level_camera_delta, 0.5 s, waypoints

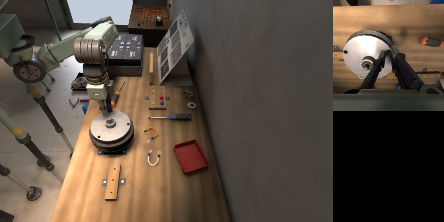R -199 517 473, 0 100 0, -4 0 100, 14. Camera 636, 5 73 68, 100 -7 0

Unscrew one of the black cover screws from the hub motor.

R496500494500634500500
